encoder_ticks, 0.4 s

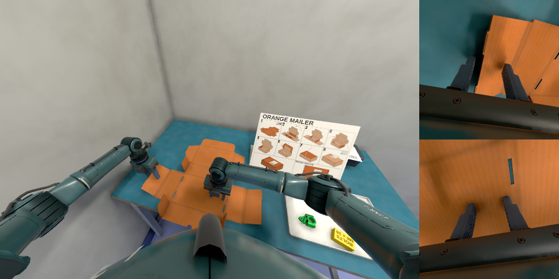R joints 51 17 -83 83 54 -81 84, 414 -35 15, 0 0 -100, -28 -96 0, 45. L joints 42 36 -48 67 63 -82 2, 509 282 32, -5 -16 -99, -27 -95 17, 45. Torso joints 455. Base. Head 0 42. Camera 112 0 630, 74 0 -67, 0 -100 0
2629,2240,1099,2997,2657,1128,3002,45,2527,2455,1497,2808,2760,1110,2069,45,455,0,0,2048,2048,2525

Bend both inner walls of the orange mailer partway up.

2624,2239,1097,2991,2655,1137,3000,45,2523,2454,1503,2854,2769,1089,2105,45,455,0,0,2048,2050,2525
